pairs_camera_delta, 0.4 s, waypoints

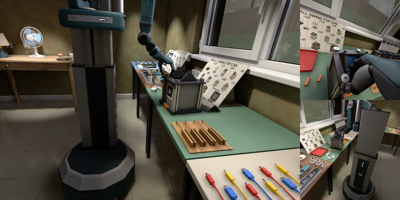R 99 -158 942, 9 79 61, 90 19 -39, 35, tips 16 22 125, 24 70 125, 7 74 125. Base. Camera 1095, 5 -93 -36

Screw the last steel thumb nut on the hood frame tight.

position x=+1 y=-14 z=-5 rotation rx=+0.2 ry=+0.2 rz=+0.2 grip=+1 thumb thumb_x=+0 thumb_y=+0 thumb_z=+0 index index_x=+0 index_y=+2 index_z=+0 middle middle_x=-1 middle_y=+0 middle_z=+2 | base forward=+0 left=+0 turn_left=+0.0
